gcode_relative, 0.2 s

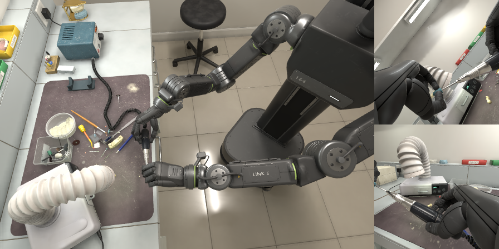R 595 -351 91, 60 41 -69, 71 -66 23, 22, tips 13 23 104, 18 57 105, 3 58 105, -11 56 102, -24 57 92. L 684 -252 143, 56 -53 -63, -27 60 -75, 0, tips 15 -29 91, 16 -45 92, 5 -37 55, -8 -35 49, -18 -34 44. Camera 720 -81 753, -35 -27 -90, -63 78 1

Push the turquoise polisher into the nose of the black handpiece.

T1 G91 G1 X0.0 Y0.0 Z0.0 A0.0 B0.0 C0.0 S7.4
T2 G91 G1 X-1.5 Y-1.1 Z-0.5 A0.0 B0.0 C0.0 S0.1
T2 M100 (index) -0.2 1.1 -0.3
